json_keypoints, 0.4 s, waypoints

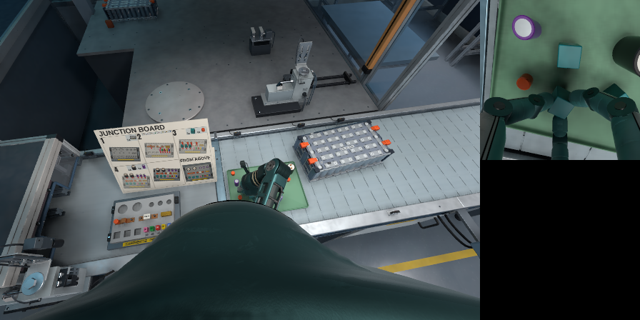R 388 -78 44, 0 0 -100, -14 -99 0, 22, tips 0 -17 151, 19 11 152, -17 10 152. Base. Camera 96 -5 855, 50 -4 -87, -8 -100 0
{"arm": {"points": [387.8, -78.7, 164.2, 390.9, -57.6, 44.2, 385.1, -99.4, 44.1], "thumb": [0.0, -17.2, 150.5], "index": [18.5, 10.7, 151.9], "middle": [-17.0, 9.8, 151.9]}, "base": [0.0, 0.0, 0.000]}

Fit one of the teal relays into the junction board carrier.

{"arm": {"points": [382.7, -59.1, 207.6, 384.7, -45.2, 87.6, 380.9, -72.7, 87.6], "thumb": [0.0, -10.8, 147.9], "index": [5.2, 3.1, 145.5], "middle": [-3.9, 2.3, 145.6]}}
